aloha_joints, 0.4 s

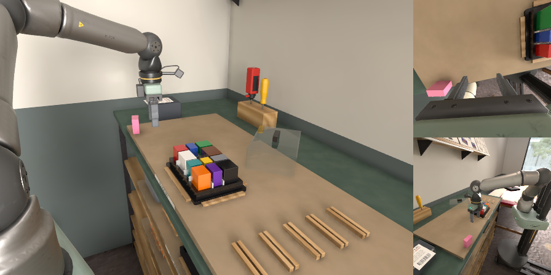R joints -74 57 -69 88 54 74 25, 515 314 110, 0 -1 -100, -47 -88 1, 66. Torso joints 514. Base. Camera 37 -386 401, 66 64 -39, 70 -71 1
[-1.290, 0.987, -1.207, 1.541, 0.940, 1.291, 0.444, 0.60, 0.514, 0.000, 0.000, 0.000]

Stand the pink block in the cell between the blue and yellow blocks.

[-1.233, 1.118, -1.160, 1.161, 0.985, 1.415, 0.756, 0.60, 0.515, 0.000, 0.000, 0.000]
